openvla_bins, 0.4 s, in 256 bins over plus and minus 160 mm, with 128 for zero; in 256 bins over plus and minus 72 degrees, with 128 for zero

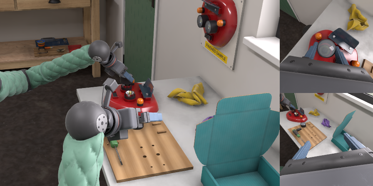R -5 71 968, 52 5 86, 85 -17 -50, 110. L -60 -73 1673, 51 47 72, 61 39 -69, 55. Camera 1608, 4 -88 -47

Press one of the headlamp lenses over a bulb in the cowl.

128 128 128 128 128 128 255 128 135 131 128 128 128 106
